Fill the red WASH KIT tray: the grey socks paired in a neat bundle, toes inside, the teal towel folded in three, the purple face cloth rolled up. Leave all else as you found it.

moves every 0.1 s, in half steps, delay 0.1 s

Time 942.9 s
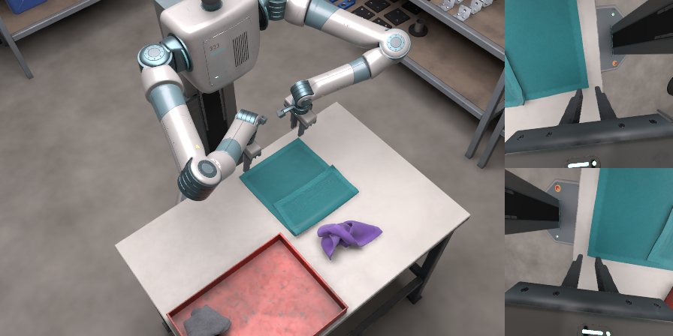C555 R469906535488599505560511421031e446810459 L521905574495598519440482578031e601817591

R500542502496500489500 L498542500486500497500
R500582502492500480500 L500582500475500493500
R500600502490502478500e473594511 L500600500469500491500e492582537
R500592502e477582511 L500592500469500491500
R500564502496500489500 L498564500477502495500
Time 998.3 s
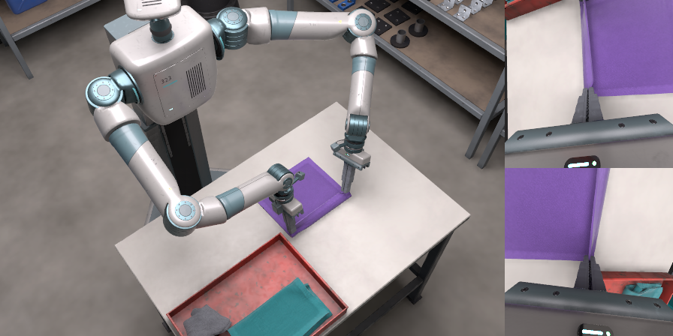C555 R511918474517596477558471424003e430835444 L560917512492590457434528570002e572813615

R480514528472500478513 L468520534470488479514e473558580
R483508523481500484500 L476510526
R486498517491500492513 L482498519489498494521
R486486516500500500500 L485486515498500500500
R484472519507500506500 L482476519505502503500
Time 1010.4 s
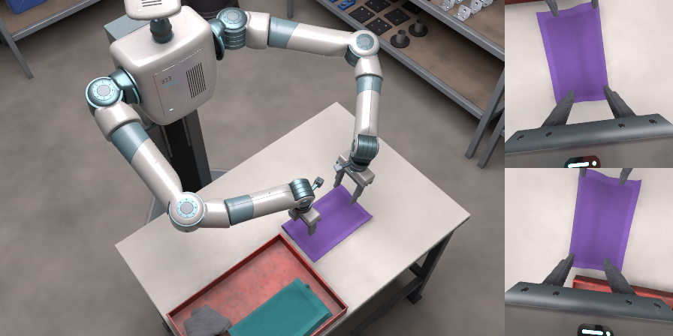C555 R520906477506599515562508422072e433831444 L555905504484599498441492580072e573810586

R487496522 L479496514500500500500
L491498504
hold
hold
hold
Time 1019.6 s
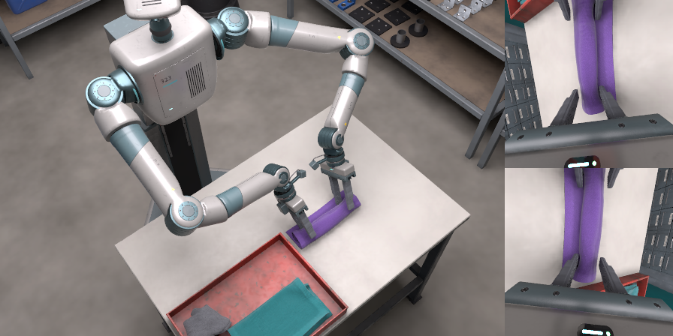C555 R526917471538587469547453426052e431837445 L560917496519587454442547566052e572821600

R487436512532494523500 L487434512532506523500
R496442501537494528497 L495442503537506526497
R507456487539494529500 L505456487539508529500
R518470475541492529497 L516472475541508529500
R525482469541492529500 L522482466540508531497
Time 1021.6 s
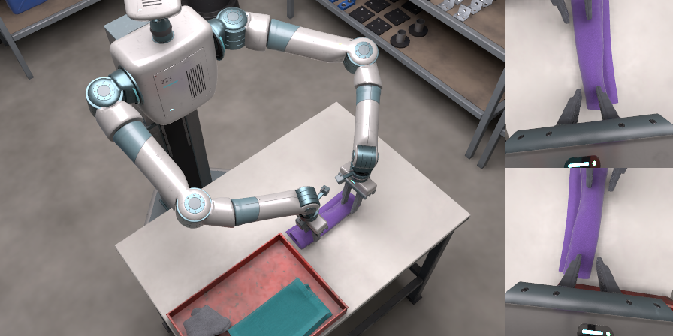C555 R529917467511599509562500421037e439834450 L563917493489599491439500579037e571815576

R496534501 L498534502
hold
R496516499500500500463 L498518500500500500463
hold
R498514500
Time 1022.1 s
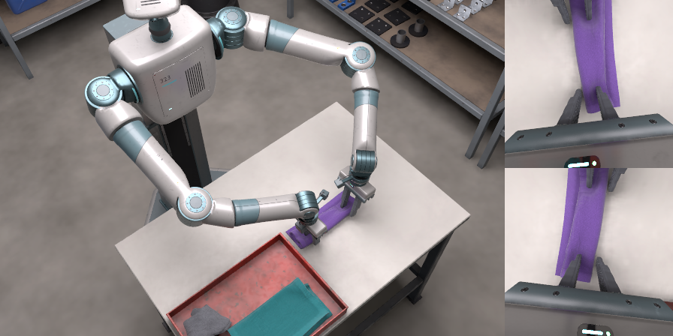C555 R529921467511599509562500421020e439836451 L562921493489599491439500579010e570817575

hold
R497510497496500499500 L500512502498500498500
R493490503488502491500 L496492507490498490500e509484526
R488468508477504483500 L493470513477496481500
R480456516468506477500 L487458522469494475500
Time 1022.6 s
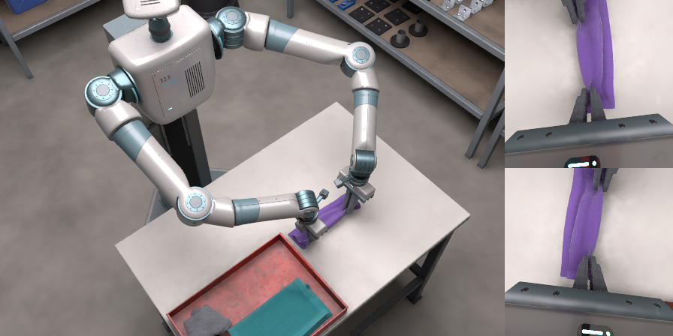C555 R529921467513599506561496421005e437835449 L562920493491599489438503578008e571816578

R474450525463506472500 L480452528463494472500
R469456530461508471500 L473456533463494472500
R469468532462508469500 L470466535462494469500
R471484533463508472500 L470482535462492469500
R471496531463508472500 L473494533459492471500
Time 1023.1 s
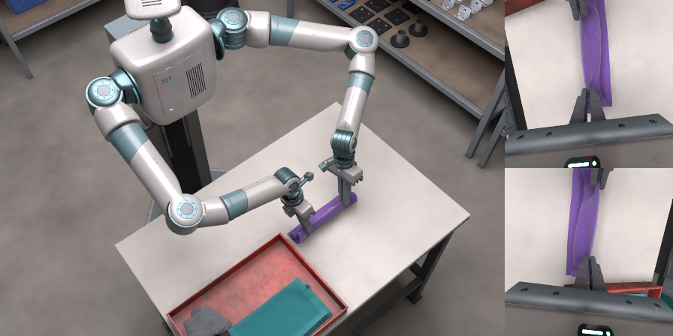C555 R525913472531593481555467423004e431833444 L559914498510594467439532572007e573815596

R473510531461506471500 L473506533459492471500
R473520533462506469500 L473516533459494471500
R472530535462506469500e508560539 L473526533460492469500e475580558
R472532535464508470511e530532541 L473528531461492471510
R478522526472506478500e536510534 L479518524470494477508
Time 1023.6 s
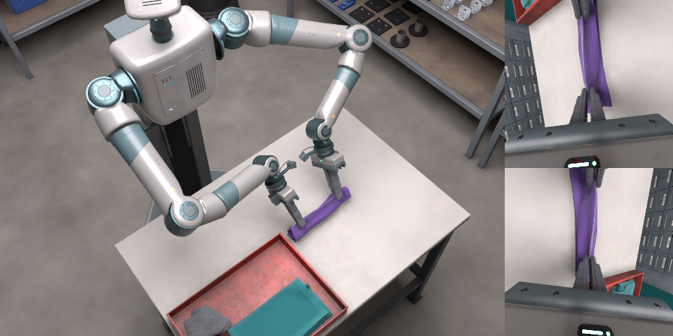C555 R520917478546578458542439433008e432842449 L553917505529579445445560557009e569828609

R486506517484504486511e527494518 L484504517482498488510
R489488512497500497500 L486490516495500497500
R487472514507498506500 L484480517507500506504
R484452519516496512500 L481460521516502512500
R483438521523496517513 L481442523525504518512
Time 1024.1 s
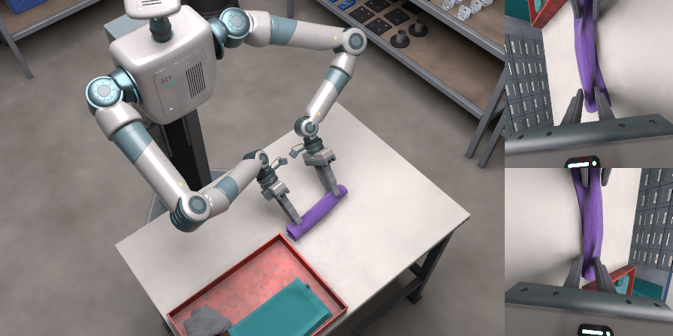C555 R517917482550572452537432437026e435839449 L551916508534572440448568551028e568830613

R486442516530496523500 L486442517530506523500
R492456507533494527512 L492454507533506526512
R500472498535494528500 L499470496535506528500
R504482491537494528511 L504480489537506528511
R507486487537494528500 L505486487537506528500
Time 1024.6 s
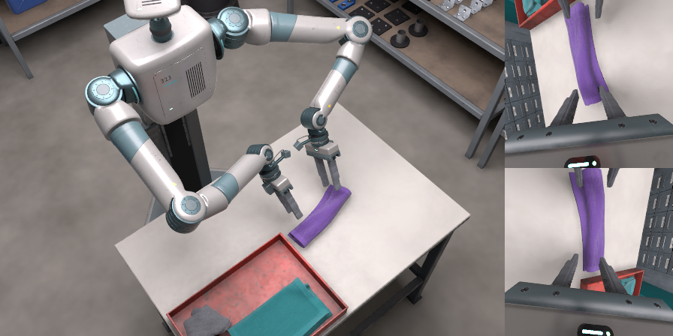C555 R516908483539587469549453427062e433829443 L550908510520587455441548565062e572817609

R509486488537494528511 L505486487536506530511e512446435
R509488488537492526500 L507488487536506530500
R511488488537494526512 L507486487536506530511
R509488488537494526500 L507486485537506528500
R509488488537494526500 L505488487535506528500
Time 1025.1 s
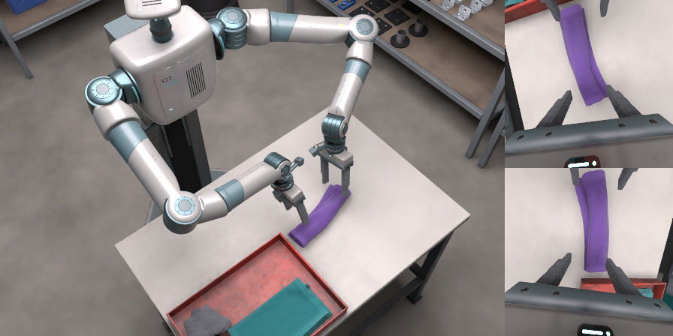C555 R518906481521598494559482421085e432824441 L552906507501597478437518576085e574808597

R506490493527496518500 L500488490526504520500
R503494497516496510500 L497492493
hold
R498496502 L498496502502500502500
R498496502500500500500
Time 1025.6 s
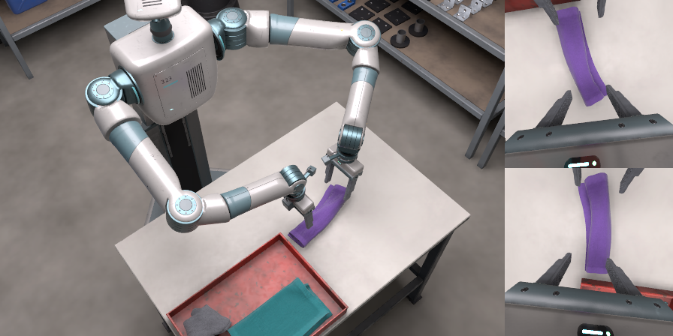C555 R519905479511599509562500421085e433824442 L553905505489599491438500579085e574807589

hold
hold
hold
R496498501
R508506490500494500461 L499506494500494498462
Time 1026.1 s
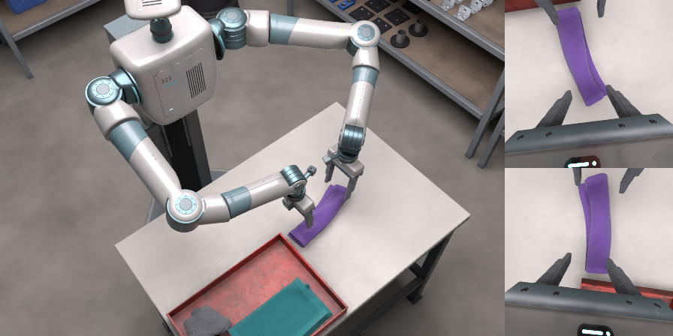C555 R519905479511599509562500421085e434824442 L553905505489599491438500579085e574807590

R531522470500484500500 L506522481500484498500
R548538455500474500460 L512538472500474500460
R556548449500470500464 L515548466500470500469
R544552456500474500500 L512552474500474500500e493524468
R526552473 L503550484
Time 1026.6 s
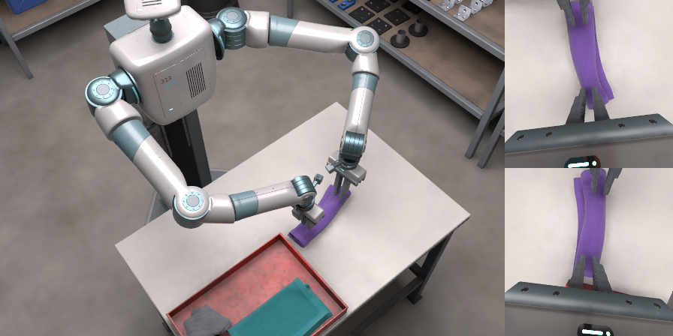C555 R527912472509599511573501431016e439827448 L555912501490599490427500569016e573811585

R504544493 L492542500
R486532507498496498500 L479532514498496500500
R473518519 L473518523
R466508527 L465508529
R460504532 L462502533
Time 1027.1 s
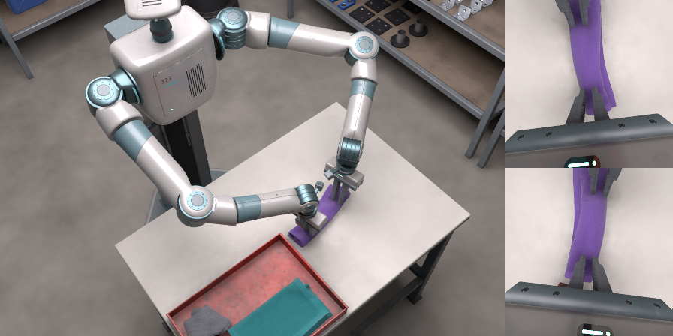C555 R526918473509599510575500434016e439831448 L552918503491599489425500566016e572813585

R460500534 L458500534
R458498536 L458500534
R458498536 L458500536
R458498536 L460498536
R458500536 L458498536
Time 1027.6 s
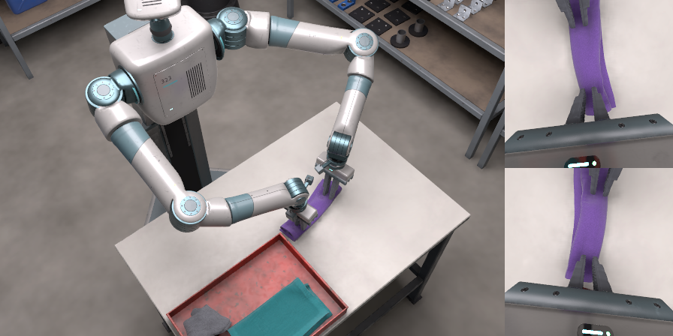C555 R519919480509599510575500434016e434831445 L545919509491599489425500566016e573814590

R458500534 L458498534
R458498534 L458500534e500500508
R465486529500500500511 L465486529502500500511
R478464516 L478464518
R496446501500500500537 L495446503500500500529
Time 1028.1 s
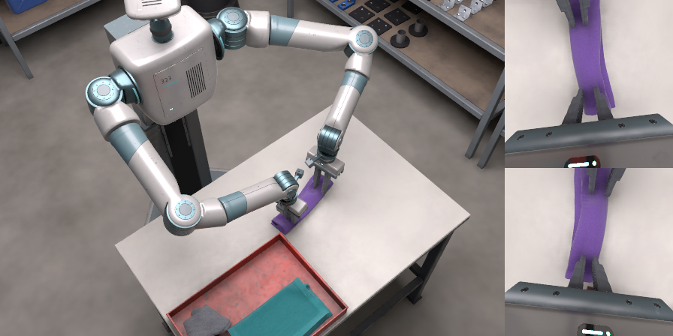C555 R512917485509599510575500434027e430831442 L538917515491599489425500566027e573813593

R510438490 L511440488
R523442480502500500532 L523442478500500500532
R533446470 L533444468
R531456472 L531456472
R521470480500500500500 L521470480
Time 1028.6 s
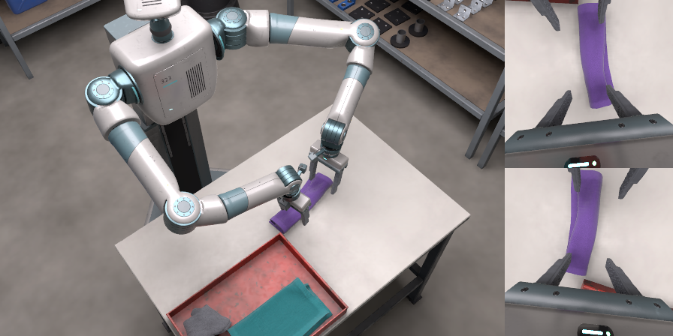C555 R516907482509599511575500434085e432825441 L542907511491599489425500566085e574808593

hold
hold
hold
hold
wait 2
R473512523494504499478 L479512522499504494478
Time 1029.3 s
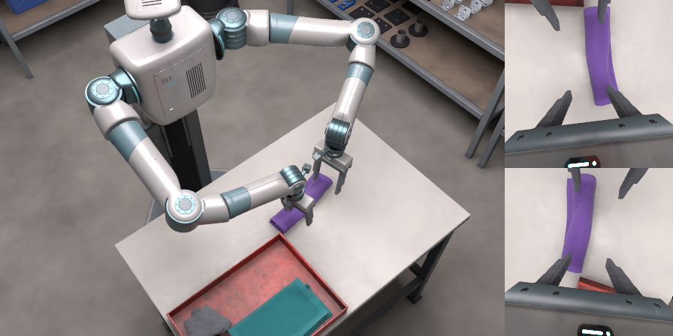C555 R518905480509599511575500434085e433824442 L544905510491599489425500566085e574807593

R450526544488508497460e491508496 L462526543499506487460
R432540559484512499475 L451540559499508484475
R430544559484512499493 L451544559499508484493
R443548549488510499500 L459548549499508487500
R458552536492506498500 L468550534500506492500e497528497
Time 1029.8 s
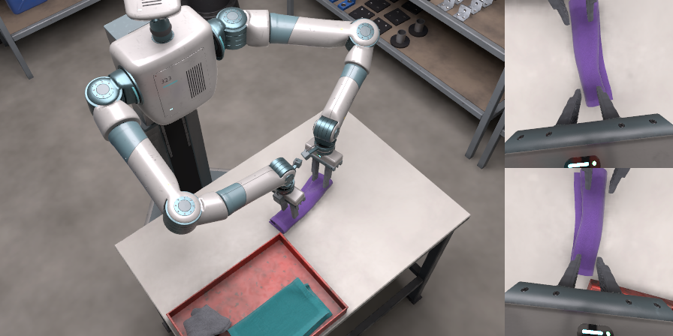C555 R508911489510599502571494430038e432827441 L537911518498599489428506569038e574811596

R475552521494504499500 L481552521499504494500e496526491
R485550511 L488550510
R493538505 L495538505
R496524501 L498524502
hold
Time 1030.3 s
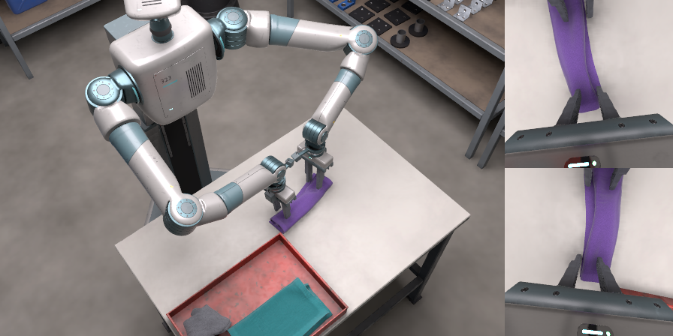C555 R504920492511599498570491429038e431832443 L534920522501599489430509570038e573815594

hold
hold
R498502500500500500462 L498504502502500500462
hold
hold
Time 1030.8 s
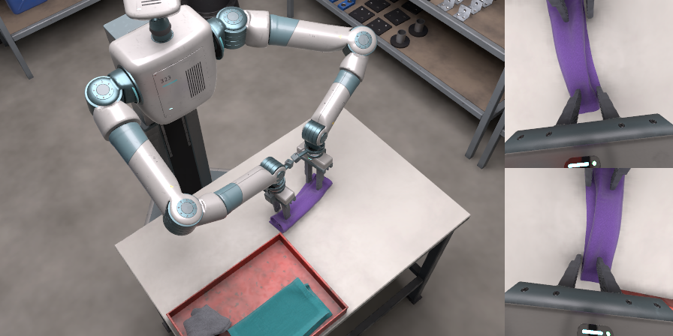C555 R505921492512599498570491429018e431832443 L535921521502599488430510570017e573816594

R494504501502500502500
R494502501 L497500505
R496476499503500505500 L500474502503500503500
R499446496505500505500 L502444500505500505500
R503416497507502506500 L509416498507504506500
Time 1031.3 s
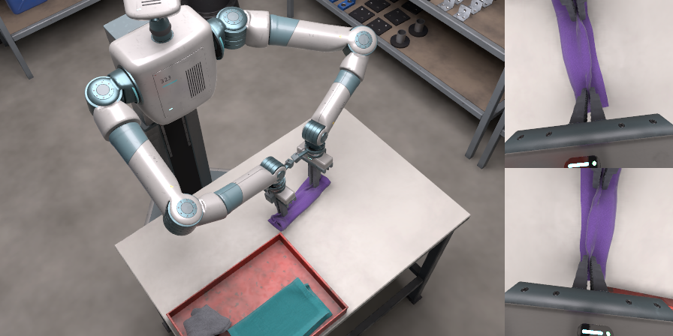C555 R505919492511599499570491429006e432831443 L535919521501599489429509570006e573814595

R506398499507504506500 L513398495507506506500
R509388504509508508500 L520390494509512508500
R512386509510512510500 L528386496510516508500
R516386512512516511500 L534384495512518511500e503432503
R518390512512516511500 L536390495512518511500e504436501
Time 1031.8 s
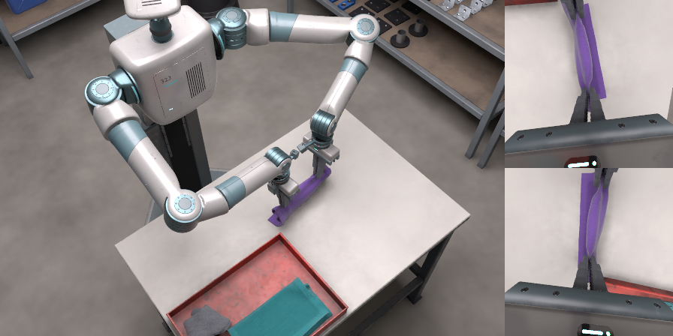C555 R507900492506600504567499425005e434819441 L539900521496600494433502575006e574802598

R512418511509512508500 L523418497510514508500
L513452499
hold
hold
R496496501500502500500
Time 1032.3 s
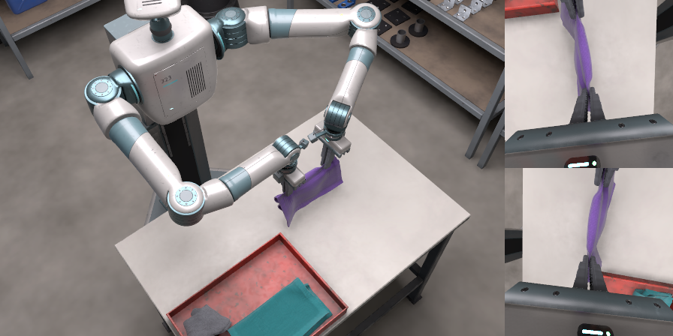C555 R509888494502600508562505422005e437814442 L543888520491600500439495579006e574796598

hold
L496496501500502500500
hold
hold
L498498500
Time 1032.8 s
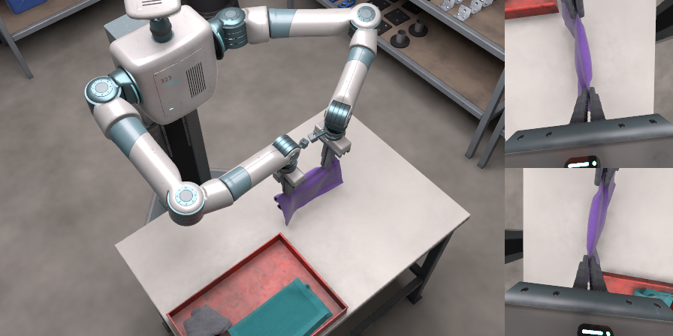C555 R509887494502600508561505421005e436814442 L543887520491600500439495579006e574796598

R498498500
hold
hold
hold
hold
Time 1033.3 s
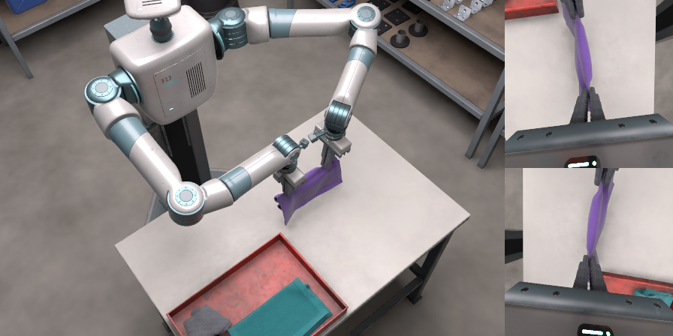C555 R509888494502600508561505421005e437814442 L543887520491600500439495579006e574796598

hold
hold
hold
hold
hold
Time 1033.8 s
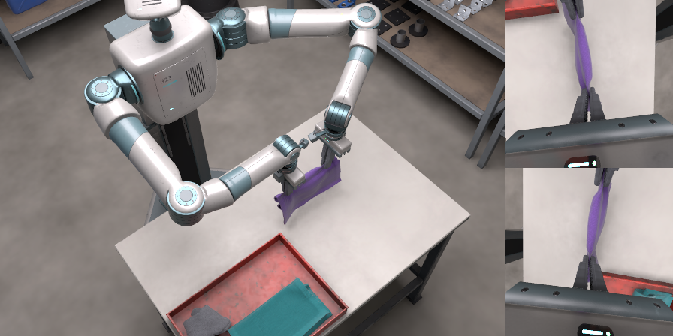C555 R509887494502600508561505421005e437814442 L543888520491600500439495579006e574796598

hold
hold
hold
hold
hold
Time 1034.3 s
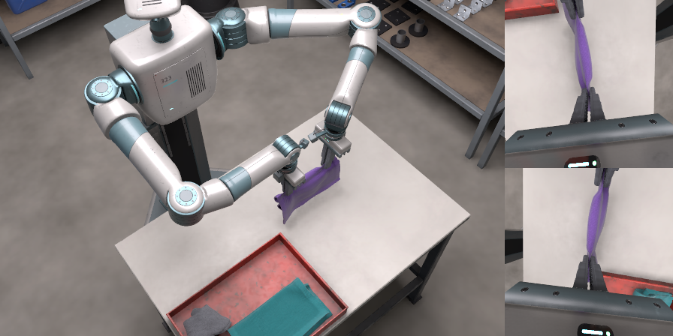C555 R509887494502600508561505421005e437814442 L543888520491600500439495579006e574796598

hold
hold
hold
hold
hold
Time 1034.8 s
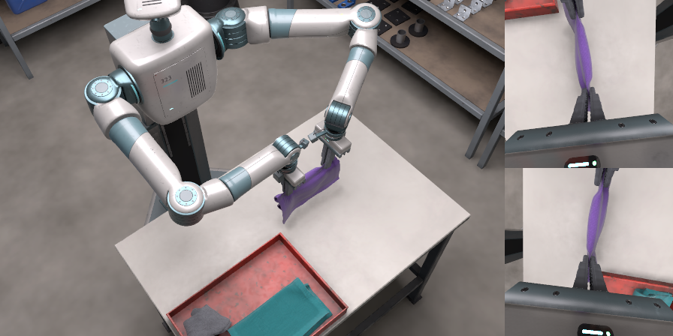C555 R509887494502600508561505421005e437814442 L543888520491600500439495579006e574796598

hold
hold
hold
hold
hold
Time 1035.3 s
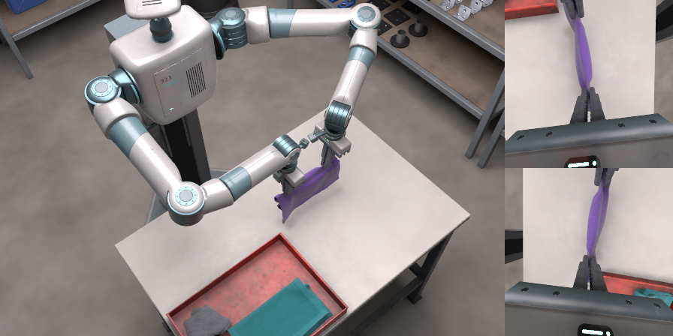C555 R509887494502600508561505421005e437814442 L543888520491600500439495579006e574796598

hold
hold
hold
hold
hold
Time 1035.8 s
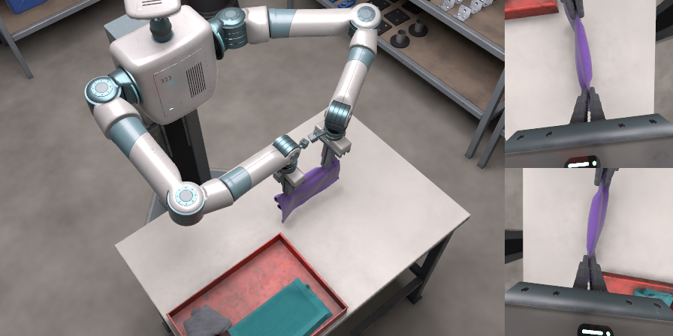C555 R509887494502600508561505421005e437814442 L543888520491600500439495579006e574796598

hold
hold
hold
hold
hold
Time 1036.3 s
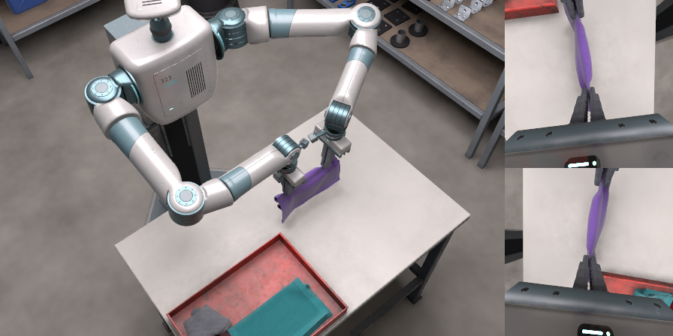C555 R509888494502600508561505421005e437814442 L543888520491600500439495579006e574796598

hold
hold
hold
hold
hold
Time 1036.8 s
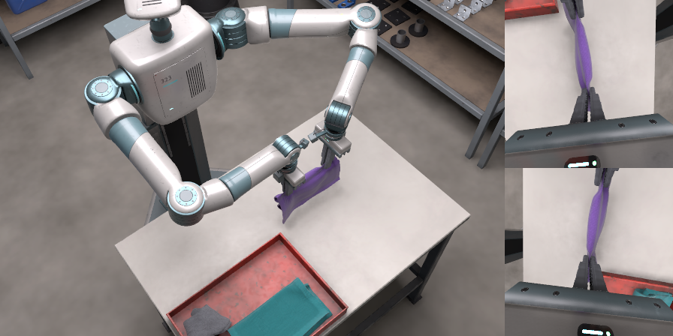C555 R509887494502600508561505421005e437814442 L543888520491600500439495579006e574796598

hold
hold
hold
hold
R518498473495502495500 L518496473495500495500
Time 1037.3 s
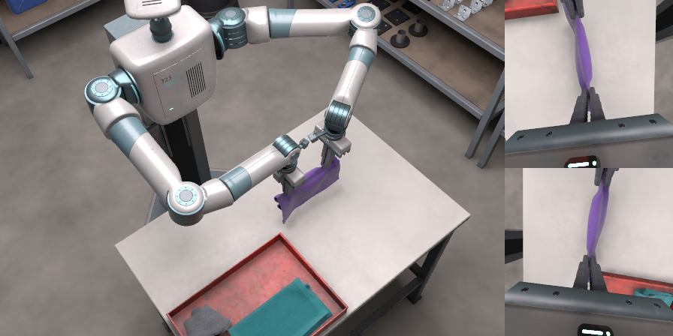C555 R509888494502600508561505421005e437814442 L543888520491600500439495579006e574796598

R535500450490502492500 L535500452490500492500
R530518457484502486500 L531518460484500486500
R507542487481502484500 L509542488481500484500
R479562524477502483500 L480562524479498483500
R459570549477502483500 L461568551477498483500
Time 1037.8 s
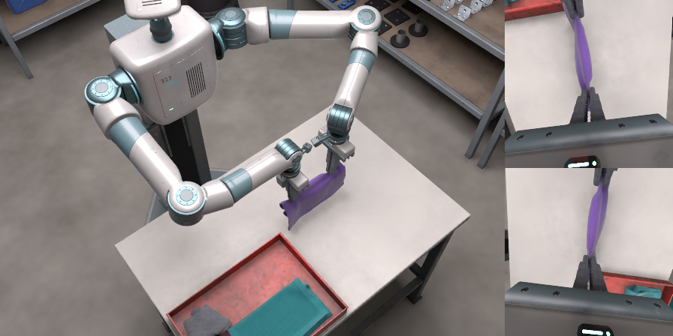C555 R513891488508600501561495421005e436815442 L547891515497600492439505579006e574799598

R450570563479502485500 L450572563479498483500
R447570566481502486500 L447572566479500483500e495548552
R447570566481502486500 L447572566479500485500
R447570564481502484500 L447568564479500485500
R450568563479502483500 L450564563479498485500
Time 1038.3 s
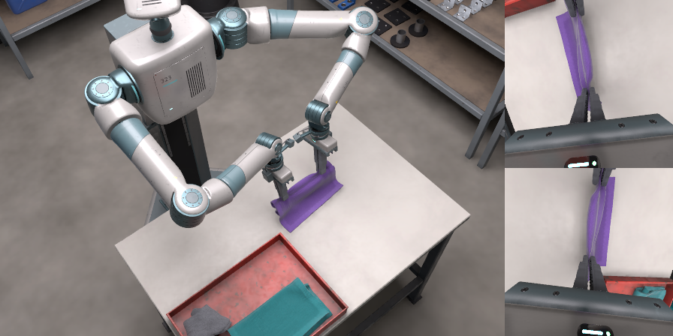C555 R504906500519597486558478422005e438825446 L538906526508597478440522577006e573809609

R450564561479502483500 L451562559479498483500
R455558558479502483500 L453558556479498483500
R459552550483502486512 L459552549481498486511
R469536538 L468534536487498495500
R480516524493500494520 L479514522495500503518
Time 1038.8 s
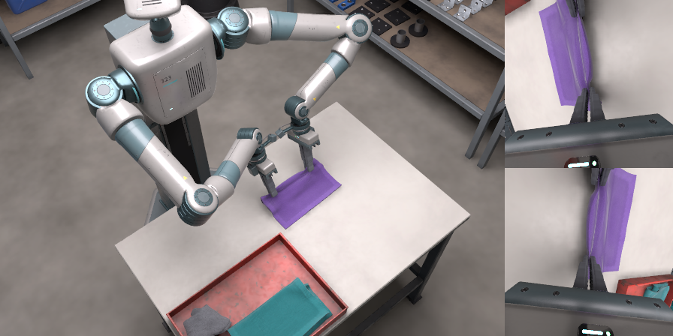C555 R495918511528592474554462425017e442838455 L530918538518592466442538572017e570822617

R486492516500500500500 L485490515506504511500
R487472514507498506500 L489472512513504517500
R489450506516498514500e497460475 L494448509521504517500
R493436494523498519503 L504434501525502516503
R510440463526498524500 L527438477528500512500e518436455
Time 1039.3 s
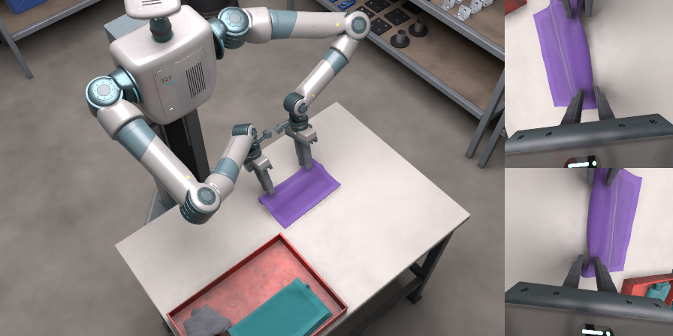C555 R493915514526594476555465424031e442834453 L528915541510595471440529575031e571815619

R527452432525498526500 L557452453527500508503e517442438
R541466402523500525500 L580468433527500506500e517444420
R548474388523500525505 L592476422527500506500
R552478382523500525500 L597478418527500508500
R550478388522500523500 L590478421527500510500
